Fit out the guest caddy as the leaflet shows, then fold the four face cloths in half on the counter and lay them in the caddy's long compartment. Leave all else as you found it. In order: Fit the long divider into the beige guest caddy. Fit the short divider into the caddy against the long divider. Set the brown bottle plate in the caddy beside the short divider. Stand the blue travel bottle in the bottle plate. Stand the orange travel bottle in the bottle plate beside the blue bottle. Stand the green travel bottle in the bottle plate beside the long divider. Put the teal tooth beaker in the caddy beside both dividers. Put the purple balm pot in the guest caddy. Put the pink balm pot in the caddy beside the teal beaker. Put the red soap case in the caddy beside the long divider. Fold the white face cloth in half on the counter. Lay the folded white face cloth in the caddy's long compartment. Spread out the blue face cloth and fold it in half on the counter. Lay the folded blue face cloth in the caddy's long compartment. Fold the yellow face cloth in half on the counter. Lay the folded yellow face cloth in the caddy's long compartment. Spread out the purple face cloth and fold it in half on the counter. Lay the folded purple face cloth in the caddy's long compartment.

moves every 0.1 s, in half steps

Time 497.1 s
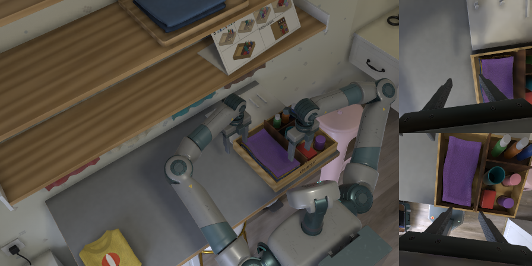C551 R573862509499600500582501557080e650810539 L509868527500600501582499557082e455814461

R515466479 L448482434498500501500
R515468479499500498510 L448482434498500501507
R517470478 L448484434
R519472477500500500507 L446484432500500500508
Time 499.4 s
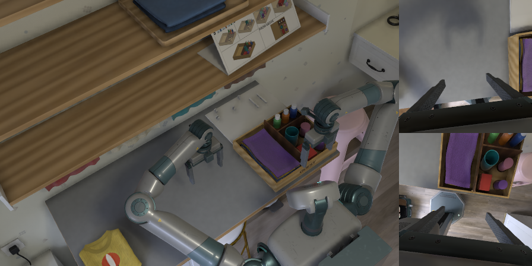C551 R586848495499600500582501557125e659804532 L477858488500600500582500557126e425810424

done
